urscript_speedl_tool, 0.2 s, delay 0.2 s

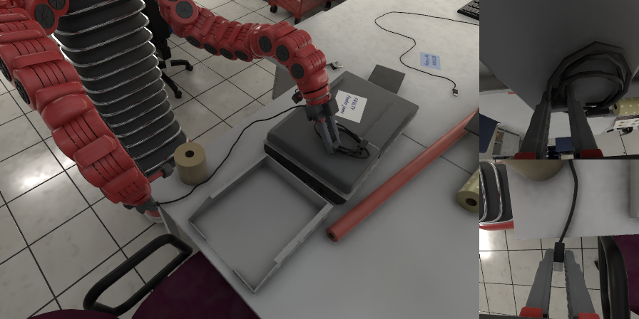R -224 693 365, -2 96 28, 54 25 -81, 14. L 276 592 498, 42 78 -47, 75 0 66, 20. Camera 730, 2 80 60, 100 -2 0

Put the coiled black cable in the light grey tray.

speedl(in_tool([0.000, 0.000, 0.000, 0.00, 0.00, 0.00]), a=5) # right
rq_move(255) # right
speedl(in_tool([-0.026, -0.007, -0.049, 0.00, 0.00, 0.00]), a=5) # left
rq_move(254) # left
